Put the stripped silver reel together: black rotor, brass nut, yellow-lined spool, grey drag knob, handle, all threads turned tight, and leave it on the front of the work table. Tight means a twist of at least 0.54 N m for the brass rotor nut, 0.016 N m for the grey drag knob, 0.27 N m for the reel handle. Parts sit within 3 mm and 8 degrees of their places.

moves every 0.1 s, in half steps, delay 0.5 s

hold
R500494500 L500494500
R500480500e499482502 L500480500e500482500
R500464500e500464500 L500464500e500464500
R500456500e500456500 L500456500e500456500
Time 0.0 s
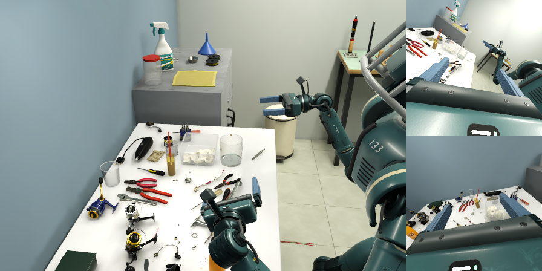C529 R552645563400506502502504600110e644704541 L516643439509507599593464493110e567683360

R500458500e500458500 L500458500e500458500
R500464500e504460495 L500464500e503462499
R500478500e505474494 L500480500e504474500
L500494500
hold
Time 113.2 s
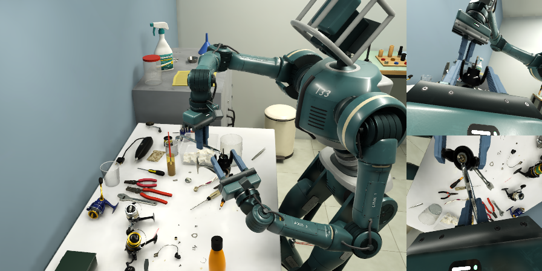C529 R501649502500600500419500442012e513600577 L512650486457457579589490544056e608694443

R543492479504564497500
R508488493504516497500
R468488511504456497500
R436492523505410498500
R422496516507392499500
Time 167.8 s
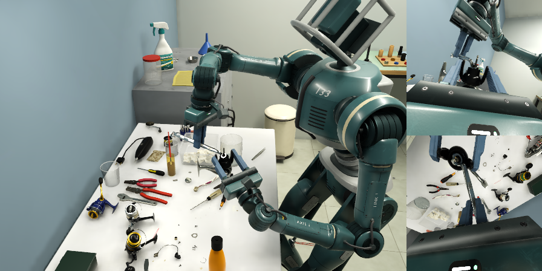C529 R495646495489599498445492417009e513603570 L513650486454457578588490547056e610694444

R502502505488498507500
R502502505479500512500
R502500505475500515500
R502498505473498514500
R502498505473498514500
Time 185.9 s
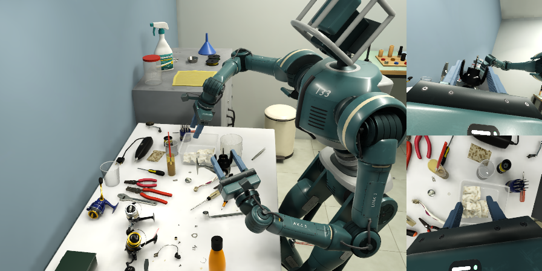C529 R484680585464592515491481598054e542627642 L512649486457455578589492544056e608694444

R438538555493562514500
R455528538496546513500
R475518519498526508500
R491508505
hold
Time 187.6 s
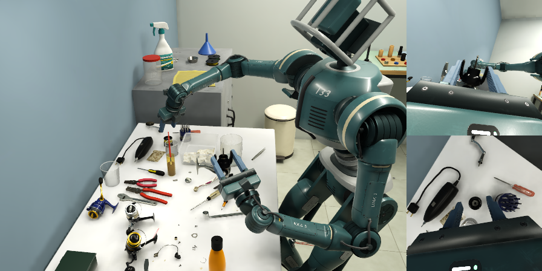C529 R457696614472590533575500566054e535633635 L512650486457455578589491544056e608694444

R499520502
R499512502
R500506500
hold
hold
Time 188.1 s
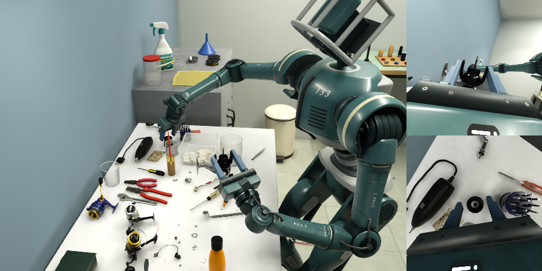C529 R456706614472590533575500566054e534637633 L512650486457455578589491544056e608694444

R500498500500500500460
R500498500500500500460
R500500500500500500460
R500500500500500500460
R500500500500500500490
R500500500500500500490
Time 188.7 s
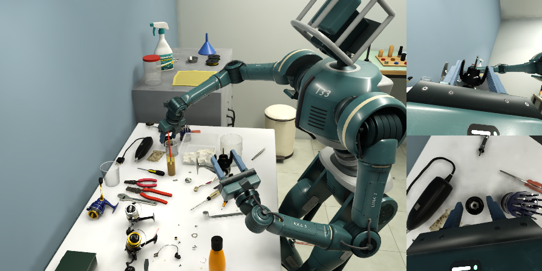C529 R456708614472590533575500566054e534637633 L512650486457455578589491544056e608694444

R500500500500500500490
R500500500500500500490
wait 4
R500488500
R500470500
R500446500500498500500
R499426497499492497500
R497408492498478490500
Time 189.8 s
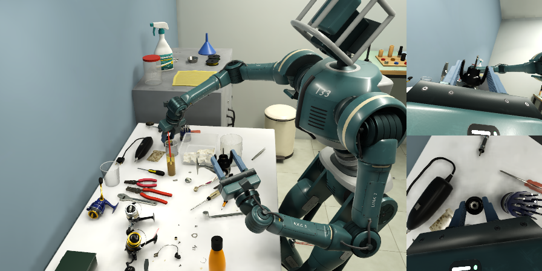C529 R456708614472590533575500566037e534637633 L512650486457455578589491544056e608694444

R499396488500462482500
R501390479498446477500e499454506
R504386469497432474500e494454499
R510388460494426475500
R515392450493424477500
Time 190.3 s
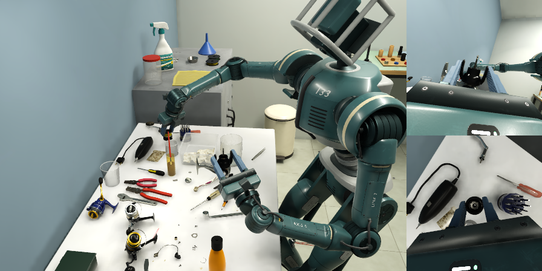C529 R456694613472591531572499570037e535632636 L512650486457455578589491544056e608694444

R523398438492422480500
R532408424490424484500
R539422414490428489500
R543434405488430492500
R549446402487434494500
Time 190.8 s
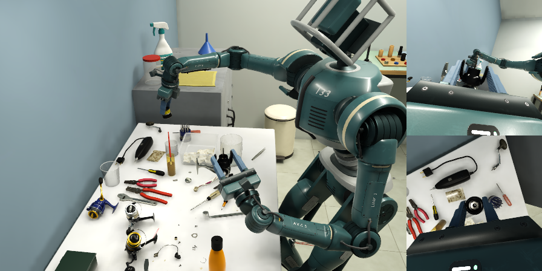C529 R458663605479597513519491598037e533621635 L512649486457455578589491544056e608694444

R554454397488438497500
R554462395487444498500
R556468392487448500500
R559476391486450502500
R560482389488452503500e475492459
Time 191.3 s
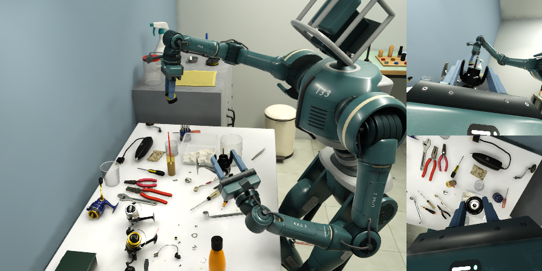C529 R468641582488599492451501587037e528615629 L512650486457455578589491544056e608694445

R559484391487454505500e476492457
R559486391487456505500
R562488390486458507500
R559490391486460507500
R561492392485460508500
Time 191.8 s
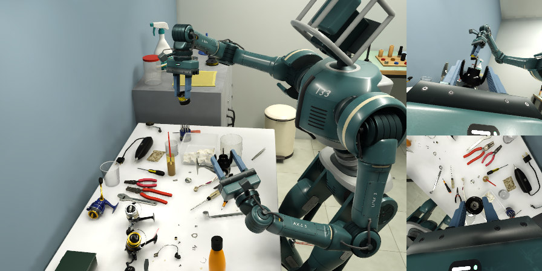C529 R483632552496597476414508550037e521613620 L512650486457455578589491544056e608694444

R559492395485462508500
R553498403488468507500
R542506416490476506500
R526514437494486504500
R514520458496494500500
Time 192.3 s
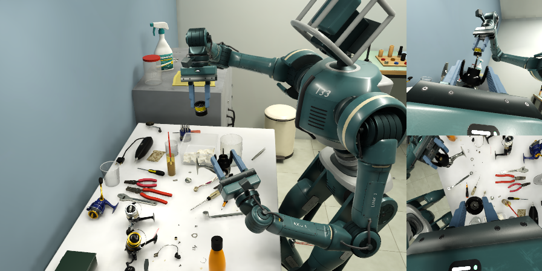C529 R500628521502593465401506509037e514613603 L512650486457455578589491544056e608694444

R506520474497498501500
R503514484
hold
hold
hold
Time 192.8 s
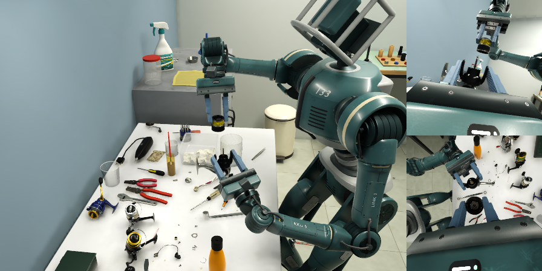C529 R511630499506590458401500486037e511614589 L512650486457455578589491544056e608694444

hold
R500500500
hold
hold
R503500490503500499500
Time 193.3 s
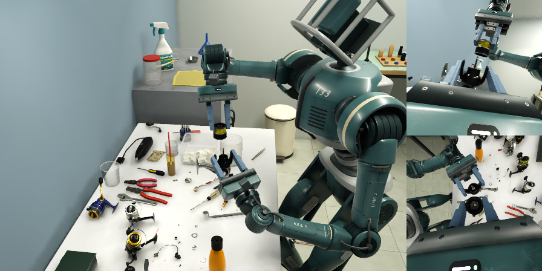C529 R512632496506590457401500485037e511615588 L512650486457455578589491544056e608694444

R503502479
R504502469504500500500
R507502461506500501500
R507502457507500499500
R506504459509500500500
R505510471515500501500
R503516484521500503500
R502516492519500502500
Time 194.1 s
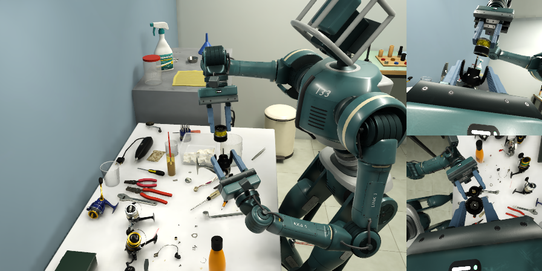C529 R512633491507591460401501485037e510613580 L512650486457455578589491544056e608694444

R502514496516500503500
R501512498516500503500
R499512497517500501500
R499510497511500501500
R500508500
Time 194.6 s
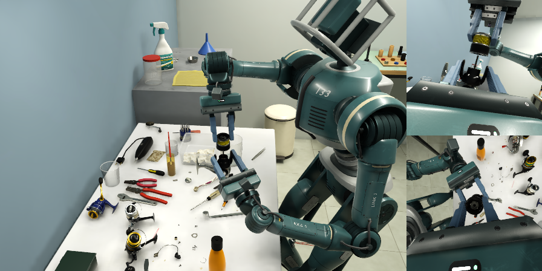C529 R514636482506596473401502485037e512609567 L512650486457455578589491544056e608694444

R501506503
R501506503
R503506504
R502504505
R502502505
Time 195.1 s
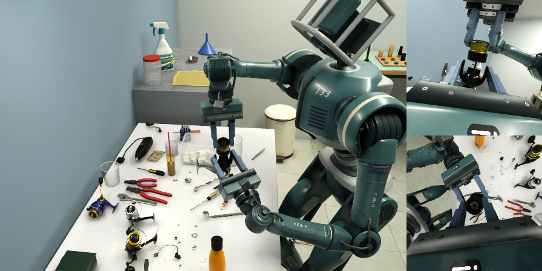C529 R514639482505599485401503486037e513607562 L512650486457455578589491544056e608694444

R500502504 L500496500
R496502503
R494502504498500499500
R495500502489500499500
R496500503479500499500
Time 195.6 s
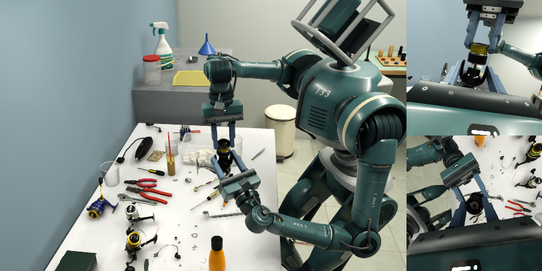C529 R514640483504599485401502486037e513608563 L512650486457456579589492544056e608694444

R498500504472500498500
R501500503472500498500
R502500501477502498500
R502498501484500497500
R500498500492500498500
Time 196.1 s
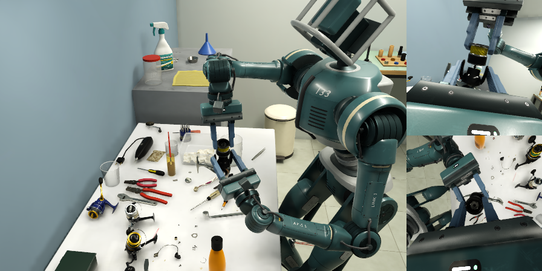C529 R514640483506598479401502485037e512611567 L512650486457456579589491544056e608694444

hold
hold
R500500500
R500504500502500501500
R500508500
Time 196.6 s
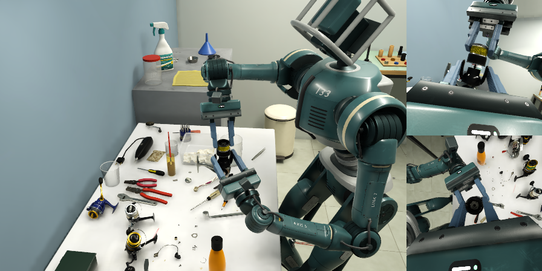C529 R514640483508591459401502485037e510617576 L512649486457455578589492544056e608694444

R500510500502500501500
R499512502
R501512503
R502512501 L500498500499500502500
R500510500
R500508500 L500500500
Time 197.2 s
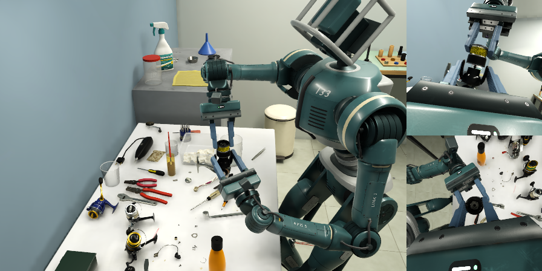C529 R514641483507591460401501485037e510617576 L512650486457455578589491544056e608694445

R500506500
hold
hold
R500502500
R500504500
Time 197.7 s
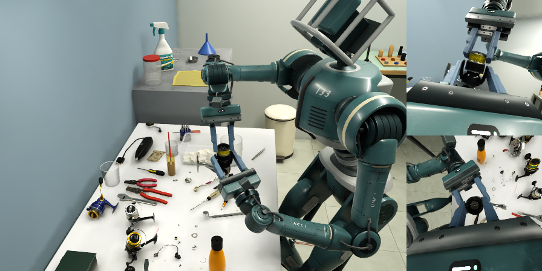C529 R514644483507591460401501485037e510619577 L512649486457455579589492544056e608694444

hold
R499504502
hold
hold
hold
hold
